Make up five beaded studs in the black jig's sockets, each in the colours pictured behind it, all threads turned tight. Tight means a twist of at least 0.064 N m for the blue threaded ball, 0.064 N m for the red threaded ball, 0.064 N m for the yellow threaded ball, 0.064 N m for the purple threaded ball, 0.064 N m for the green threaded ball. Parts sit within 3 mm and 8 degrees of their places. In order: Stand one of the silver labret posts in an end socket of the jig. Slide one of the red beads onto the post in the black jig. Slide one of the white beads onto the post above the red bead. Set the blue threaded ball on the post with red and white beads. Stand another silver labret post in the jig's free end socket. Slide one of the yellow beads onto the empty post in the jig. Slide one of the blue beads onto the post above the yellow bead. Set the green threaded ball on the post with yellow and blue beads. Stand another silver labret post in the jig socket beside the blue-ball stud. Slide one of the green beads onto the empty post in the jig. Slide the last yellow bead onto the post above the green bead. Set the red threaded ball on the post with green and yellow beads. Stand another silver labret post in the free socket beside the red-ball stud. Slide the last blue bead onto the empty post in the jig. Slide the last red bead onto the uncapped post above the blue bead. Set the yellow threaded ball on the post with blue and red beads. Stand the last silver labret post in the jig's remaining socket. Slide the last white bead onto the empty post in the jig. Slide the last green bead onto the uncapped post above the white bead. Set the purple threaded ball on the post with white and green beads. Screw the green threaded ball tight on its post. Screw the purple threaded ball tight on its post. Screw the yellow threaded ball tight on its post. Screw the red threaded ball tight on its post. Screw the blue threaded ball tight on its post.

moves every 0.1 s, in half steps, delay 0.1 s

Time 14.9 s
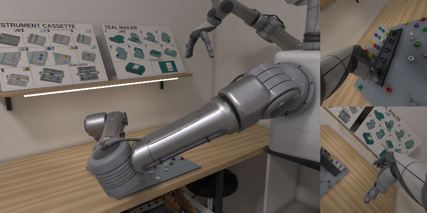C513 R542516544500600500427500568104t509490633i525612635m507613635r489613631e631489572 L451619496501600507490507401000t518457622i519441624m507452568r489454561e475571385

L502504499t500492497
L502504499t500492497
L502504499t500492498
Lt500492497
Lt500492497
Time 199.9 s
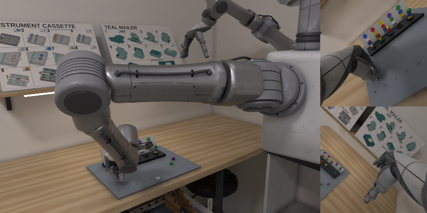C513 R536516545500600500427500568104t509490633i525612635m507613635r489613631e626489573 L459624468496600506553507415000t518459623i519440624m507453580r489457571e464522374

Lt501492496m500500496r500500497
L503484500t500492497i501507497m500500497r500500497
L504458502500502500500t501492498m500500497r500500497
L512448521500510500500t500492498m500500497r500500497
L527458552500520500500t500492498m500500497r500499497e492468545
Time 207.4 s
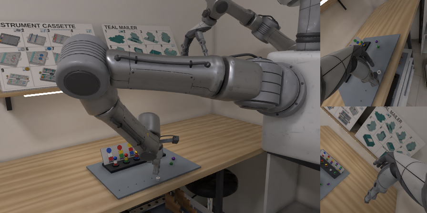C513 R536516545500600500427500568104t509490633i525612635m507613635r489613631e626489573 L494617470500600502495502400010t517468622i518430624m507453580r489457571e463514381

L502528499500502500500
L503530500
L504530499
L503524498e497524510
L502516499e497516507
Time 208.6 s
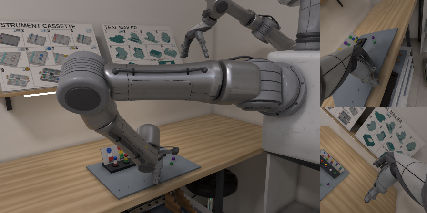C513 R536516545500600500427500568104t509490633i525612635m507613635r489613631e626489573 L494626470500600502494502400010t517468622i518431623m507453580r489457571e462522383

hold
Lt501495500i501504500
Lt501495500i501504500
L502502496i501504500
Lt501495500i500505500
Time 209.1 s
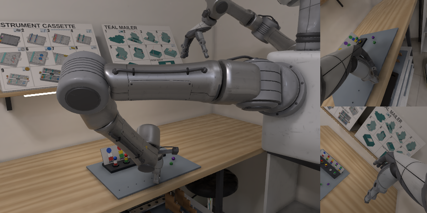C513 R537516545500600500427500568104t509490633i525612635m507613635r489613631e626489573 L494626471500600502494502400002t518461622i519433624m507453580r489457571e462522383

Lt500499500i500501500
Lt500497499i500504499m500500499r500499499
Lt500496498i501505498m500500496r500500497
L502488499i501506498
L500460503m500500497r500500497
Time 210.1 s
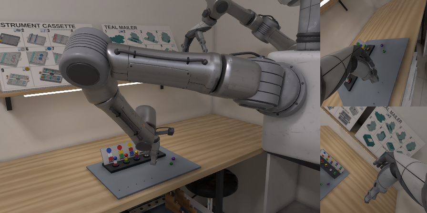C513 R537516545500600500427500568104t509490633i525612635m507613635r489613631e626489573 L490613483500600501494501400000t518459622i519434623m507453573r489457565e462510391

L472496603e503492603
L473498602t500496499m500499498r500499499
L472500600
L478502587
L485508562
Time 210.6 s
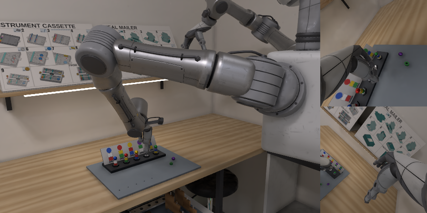C513 R536516545500600500427500568104t509490633i525612635m507613635r489613631e626489573 L483613511501600501493501400000t518459622i519434623m507452570r489455563e464507416

L492508535
L496504512
hold
hold
L502500496500502500500
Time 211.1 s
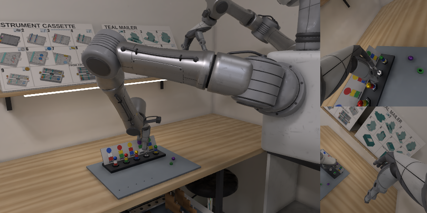C513 R537516545500600500427500568104t509490633i525612635m507613635r489613631e626489573 L481614518500600502493502400000t518459622i519434623m507452569r489455563e465509424

hold
hold
L500500497
L499502496
L499506496
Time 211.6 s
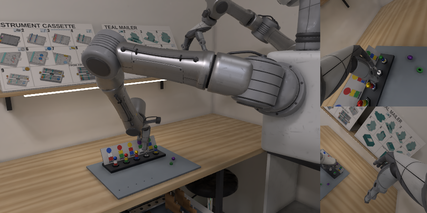C513 R537516545500600500427500568104t509490633i525612635m507613635r489613631e626489573 L481614517500600501493501400000t518459622i519434623m507452569r489455563e465509424

L500510497
L502514499
L502518499
L502522499
L502522499
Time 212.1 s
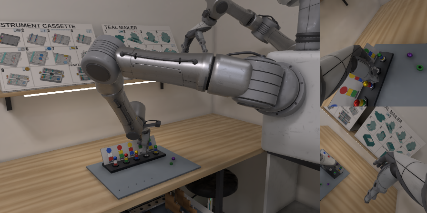C513 R537516545500600500427500568104t509490633i525612635m507613635r489613631e626489573 L481618517501600501493501400000t518459622i519434623m507452569r489455563e464513424

L502514499
L500508497
L500502497
hold
hold
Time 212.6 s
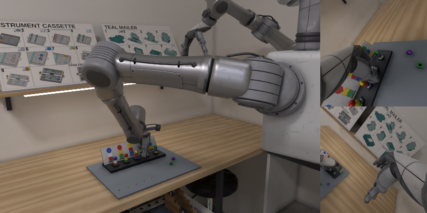C513 R537516545500600500427500568104t509490633i525612635m507613635r489613631e626489573 L481622517500600501493501400000t518460622i519434623m507452569r489455563e464517424

Lt500496499i501503499r500499499
Lt500499500i500501500r500500499
Lt500501500i500499500r500501500
Lr500501501
Lt500501500i500499500r500500501
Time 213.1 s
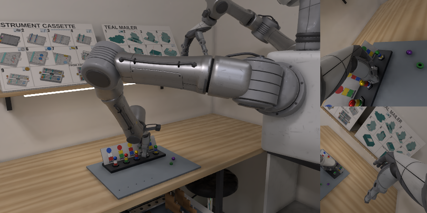C513 R537516545500600500427500568104t509490633i525612635m507613635r489613631e626489573 L481621517500600501493502400001t518461622i519434623m507452569r489455562e464517424

Lt500501500i500499500
Lt499503500i499496500
Lt499505500i499494500
Lt499505500i499494500
Lt500503500
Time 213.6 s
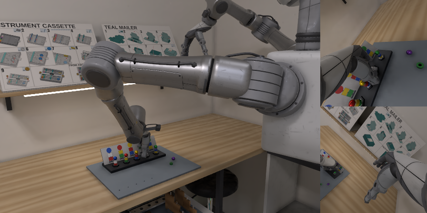C513 R537516545500600500427500568104t509490633i525612635m507613635r489613631e626489573 L481622517500600501493501400008t517464622i518429623m507452569r489455563e464517424

Lt500503500i500501500m500501504r500501503
Lm500500506r500501506
L503494498500498500500i500503501m500501508r500501506
L514472492501490502500m500500506r500501505
L529452485501480502500m500500505
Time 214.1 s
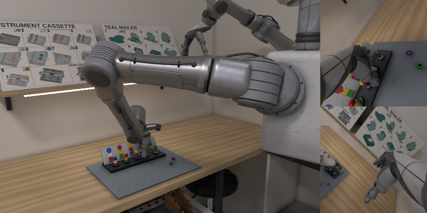C513 R536516545500600500427500568104t509490633i525612635m507613635r489613631e626489573 L482620517500600502496502400010t517468622i518429624m507453577r489456569e464515423

L559454469500468500500r500500502e503468490
L586470452500460500500e501486494
L600488444500458500500e500510507
L597502447500460500500
L572518460498470501500
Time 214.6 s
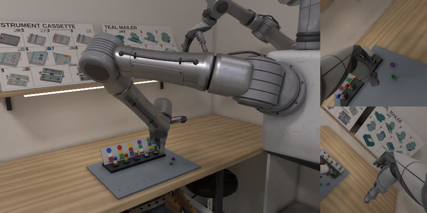C513 R537516545500600500427500568104t509490633i525612635m507613635r489613631e626489573 L500613507500600502526503404011t517468622i518430624m507453580r489456571e464512421

L544526476498482501500
L519520489499492498500
hold
L503500498
L503498498
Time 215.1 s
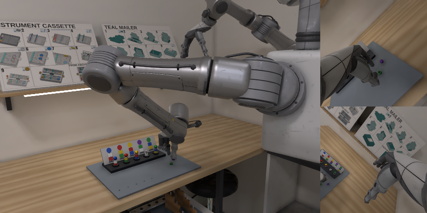C513 R536516545500600500427500568104t509490633i525612635m507613635r489613631e626489573 L507617502500600502538502407011t517468622i518430624m507453580r489456571e464519425

hold
hold
L502512499
L502524499
L502532499e500522510
L500532500e501526509
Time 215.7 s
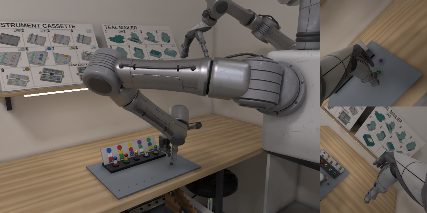C513 R537516545500600500427500568104t509490633i525612635m507613635r489613631e626489573 L508619502500600502538502407011t517468622i518430624m507453580r489456571e464522425

L500528497e503524508
L500520497e500518503
L502510499e500510503
L502506499e502508503
L502504499e498506501
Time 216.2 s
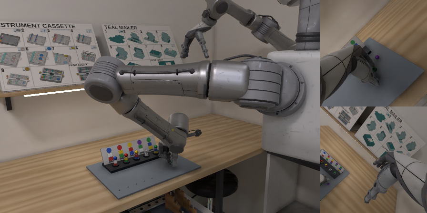C513 R537516545500600500427500568104t509490633i525612635m507613635r489613631e626489573 L508626502500600502538502407010t517468622i518430624m507453580r489456571e464527427

hold
hold
L503502498498500501500
hold
hold
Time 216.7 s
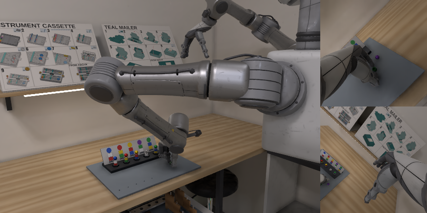C513 R537516545500600500427500568104t509490633i525612635m507613635r489613631e626489573 L508626502499600502538502407010t517468622i518430623m507453580r489456571e464527427

Lt500498500i500501500
Lt501495500i501505500
hold
Lt501495500
Lt501495500i501505500
Lt501495500i500505500
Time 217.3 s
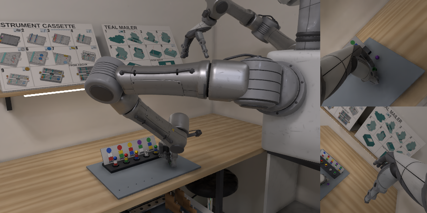C513 R537516545500600500427500568104t509490633i525612635m507613635r489613631e626489573 L507626503499600502538502407005t517464622i518433623m507453580r489456571e464527427

Lt501495500
Lt500499499i500501499
Lt500497498i501504498m500500498r500500498
Lt500497498i501505498m500500496r500500497
L500498497500502500500t500497499r500500497
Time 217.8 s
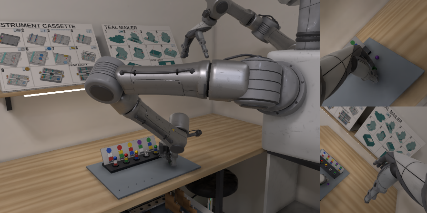C513 R537516545500600500427500568104t509490633i525612635m507613635r489613631e626489573 L508626503499600502538502407001t518460622i518433623m507453580r489456571e464527427

L500478497500506500500m500500497r500500497
L494454502500514500500t500497499m500500497r500500497
L475438513500522500500t500496499m500500497r500500497
L453436523500528500500t500496499m500500497r500500497e502422472
L435454536500532500500t500496499m500500497r500499497e505432482
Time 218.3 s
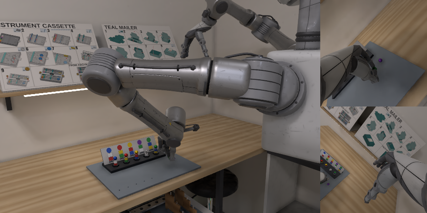C513 R537516545500600500427500568104t509490633i525612635m507613635r489613631e626489573 L505618504499600502529502404000t518460622i519435623m507453574r489456566e463519424

L424476541500532500500
L419490545500532500500t500496499i501505498m500499498r500499498
L424500541500530500500
L443506530502522499500
L465508520502514499500
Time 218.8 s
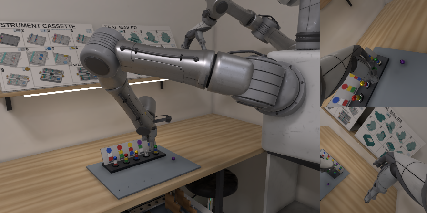C513 R536516545500600500427500568104t509490633i525612635m507613635r489613631e626489573 L486613515499600501500501400000t518460622i519435623m507452570r489455562e465508423

L483506507500508500500
hold
hold
hold
L502502499
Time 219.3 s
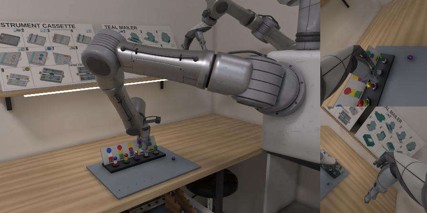C513 R537516545500600500427500568104t509490633i525612635m507613635r489613631e626489573 L481614517500600501492501400000t518460622i519435623m507452570r489455562e465509424

L500504497
L500506497
L500508497
L502512499
L502514499
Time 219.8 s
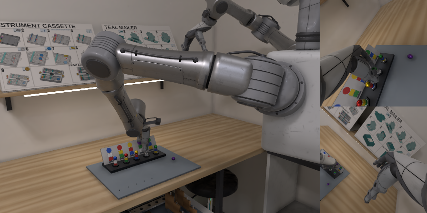C513 R537516545500600500427500568104t509490633i525612635m507613635r489613631e626489573 L481616517500600501493501400000t518460622i519435623m507452570r489455562e465511424

L502514499
L502512499
L502506499
L502502499
hold
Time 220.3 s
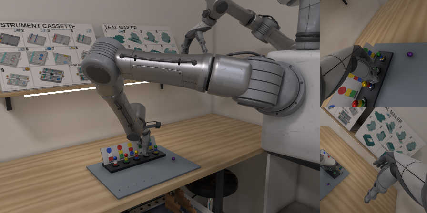C513 R536516545500600500427500568104t509490633i525612635m507613635r489613631e626489573 L481619517500600501493501400000t518460622i519435623m507452570r489455562e464514424

hold
hold
Lt500498499i500502499
Lt500500499i500501500
Lt500501500i500499500
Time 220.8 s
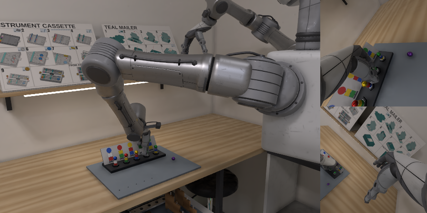C513 R537516545500600500427500568104t509490633i525612635m507613635r489613631e626489573 L481619517500600501493501400001t518461622i519435623m507452570r489455562e464514424

Lt500501500
Lt500501500i500499499
Lt500501500i500499500
Lt499505500i499495500m500500501
Lt499507500i499494500m500501505r500501504
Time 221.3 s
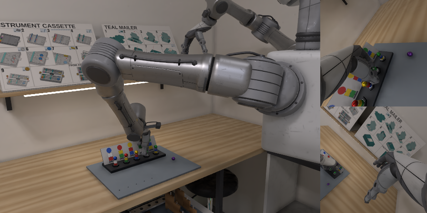C513 R537516545500600500427500568104t509490633i525612635m507613635r489613631e626489573 L481619517500600501493501400005t517463622i519432623m507452570r489455562e464514424

Li499496500m500500506r500501506
Li500499500m500500506r500501506
Li500501500m500500505r500500505
Lr500500504
L505488497500490500500
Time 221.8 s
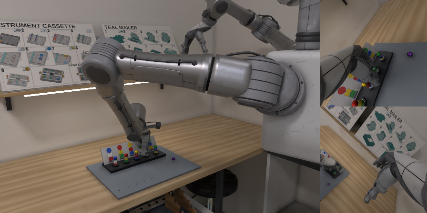C513 R537516545500600500427500568104t509490633i525612635m507613635r489613631e626489573 L481619517500600501493501400012t517469622i518429623m507453578r489456569e464514424

L509472496500474500500m500500501
L521466495501458502500e504480502
L537472494501446502500e507488517
L549480493500438500500e509496530
L553488495500436500500e512504545
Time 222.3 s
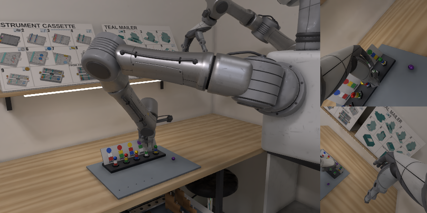C513 R537516545500600500427500568104t509490633i525612635m507613635r489613631e626489573 L486613516500600502526502404012t516469622i518429623m507453580r489456571e465511424

L554494494500436500500e518510561
L554496494498436501500e522512570
L553498492498434501500e532514580
L555502491498434501500e538520586
L553504492500436503500e539522583
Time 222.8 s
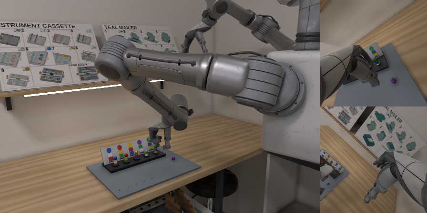C513 R537516545500600500427500568104t509490633i525612635m507613635r489613631e626489573 L499612515499600502576502435012t516469622i518429623m507453580r489456571e469513439

L553508492498436501500e543526582
L547514494498440501500e540534572
L535520495498448501500e536536558
L522520497498464501500
L510510498500484500500
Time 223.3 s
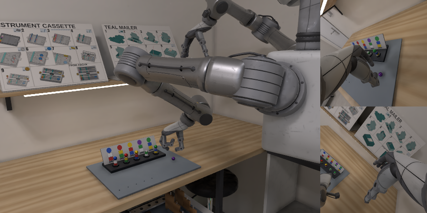C513 R537516546500600500427500568104t509490633i525612635m507613635r489613631e626489573 L510616513498600501598502482012t516469622i518429623m507453580r489456571e479520457

L503502498500496500500
hold
hold
L500510497
L500522497
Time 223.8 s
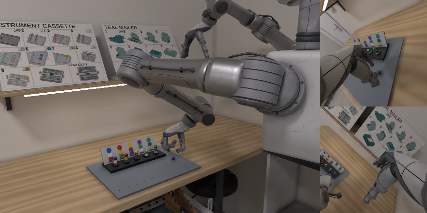C513 R537516545500600500427500568104t509490633i525612635m507613635r489613631e626489573 L511617513498600501599502486012t516469622i518429623m507453580r489456571e481522459

L500530497
L499530498
L499524498
L499518496
L500512497
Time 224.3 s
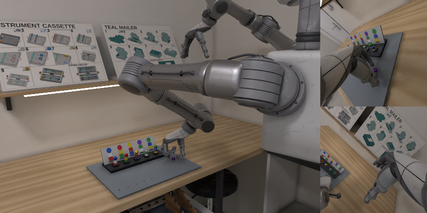C513 R537516546500600500427500568104t509490633i525612635m507613635r489613631e626489573 L511624513498600500599502486012t516469622i518429623m507453580r489456571e481528460

L500506497
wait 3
Lt500497500i500503500
Lt501496500i501504500
Lt501496500
Lt501496500i501504500
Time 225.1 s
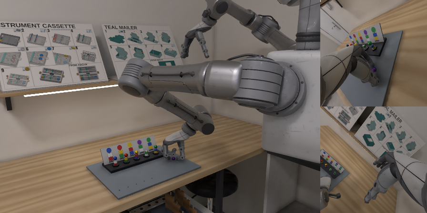C513 R537516545500600500427500568104t509490633i525612635m507613635r489613631e626489573 L511626513498600500599502486009t517467622i518431623m507453580r489456571e481530460

Lt501496500i500504500
Lt501496500i500504500
Lt500501500i499500500
Lt500498499i500502499r500500499
Lt500496499i501504498m500500496r500500497
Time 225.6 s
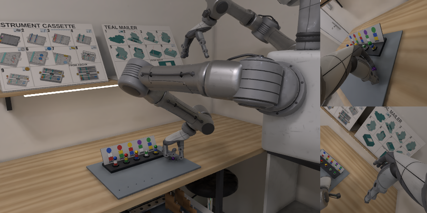C513 R537516545500600500427500568104t509490633i525612635m507613635r489613631e626489573 L511626513498600500599502486003t517463622i518434624m507453580r489456571e481529460

Lt500495499
L500486497r500500497e500488503
Re496504501 L499466498500498500500t500496499i500504499m500500497r500500497e499472498
L484446501500494500500t500496499m500500497r500500497e492462489
L461438500500490500500t500496499m500500497r500500497e483450475
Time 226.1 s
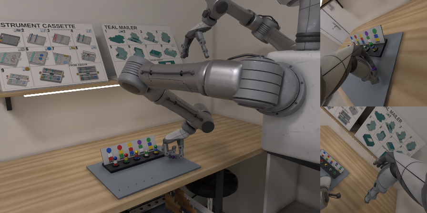C513 R537516546500600500427500568104t509490633i525612635m507613635r489613631e626489573 L511623514498600501599502487002t518462622i519435623m507453575r489456567e481527460

L437446505500488500500i501505498m500500497r500499497
L420466507500488500500
L413486508500490500500t500495498m500499497r500499498
L411496509500490500500
L424504507500490500500
